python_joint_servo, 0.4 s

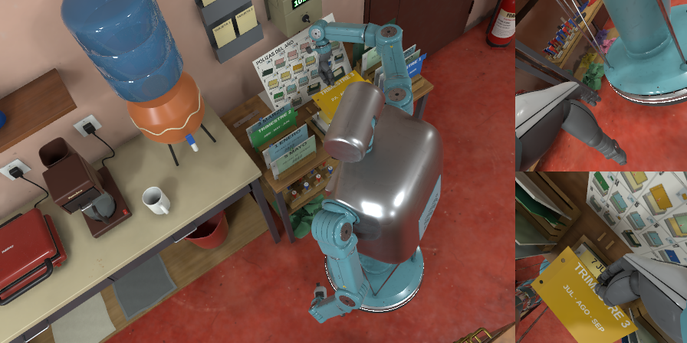R joints 92 67 -87 76 109 -104 34, 401 -407 915, -80 43 -43, 43 -9 -90, 0, tips 18 53 117, 21 64 127, 4 61 126. L joints -16 14 8 51 83 -39 -128, 104 322 406, -8 12 -99, -57 81 14, 96, tips 15 12 123, 21 -106 124, 4 -106 125. Torso joints 243. Base. Camera -131 630 2327, 37 -33 -87, -85 -51 -17
right.servo_j([1.599, 1.177, -1.520, 1.328, 1.895, -1.808, 0.590])
right.gripper.move(0.000)
right.move_thumb(0.018, 0.053, 0.117)
right.move_index(0.021, 0.064, 0.127)
right.move_middle(0.004, 0.061, 0.126)
left.servo_j([-0.282, 0.242, 0.148, 0.892, 1.450, -0.687, -2.239])
left.gripper.move(0.096)
left.move_thumb(0.015, 0.012, 0.123)
left.move_index(0.021, -0.106, 0.124)
left.move_middle(0.004, -0.106, 0.125)
torso.move(0.243)
base.move(0.000, 0.000, 0.000)

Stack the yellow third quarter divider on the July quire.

right.servo_j([1.518, 1.123, -1.527, 1.257, 1.911, -1.748, 0.535])
right.move_thumb(0.019, 0.061, 0.113)
right.move_index(0.021, 0.058, 0.125)
right.move_middle(0.005, 0.057, 0.125)
left.servo_j([-0.281, 0.242, 0.149, 0.890, 1.451, -0.688, -2.241])
